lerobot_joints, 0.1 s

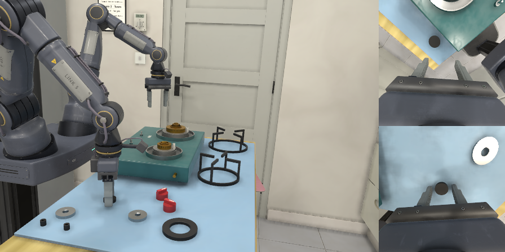R joints 16 30 3 110 -33 41 -10, 422 -301 882, 0 0 -100, 37 -93 0, 50. L joints -21 4 -34 112 -20 61 -52, 356 328 1029, 0 0 -100, -74 -67 0, 67. Torso joints 531. Base. Camera 763 -989 1274, -18 95 -24, 98 20 5
{"right_j1.pos": 16.0, "right_j2.pos": 29.8, "right_j3.pos": 3.3, "right_j4.pos": 109.6, "right_j5.pos": -33.1, "right_j6.pos": 41.0, "right_j7.pos": -9.8, "right_grip.pos": 45, "left_j1.pos": -20.8, "left_j2.pos": 3.8, "left_j3.pos": -33.9, "left_j4.pos": 112.2, "left_j5.pos": -20.0, "left_j6.pos": 61.4, "left_j7.pos": -51.8, "left_grip.pos": 61, "t1.pos": 531.1, "forward.pos": 0.0, "left.pos": 0.0, "turn_left.pos": 0.0}

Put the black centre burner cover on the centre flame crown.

{"right_j1.pos": 16.1, "right_j2.pos": 30.0, "right_j3.pos": 3.3, "right_j4.pos": 109.4, "right_j5.pos": -33.1, "right_j6.pos": 41.0, "right_j7.pos": -9.9, "right_grip.pos": 21, "left_j1.pos": -20.8, "left_j2.pos": 3.8, "left_j3.pos": -33.9, "left_j4.pos": 112.2, "left_j5.pos": -20.0, "left_j6.pos": 61.4, "left_j7.pos": -51.8, "left_grip.pos": 61, "t1.pos": 531.1, "forward.pos": 0.0, "left.pos": 0.0, "turn_left.pos": 0.0}
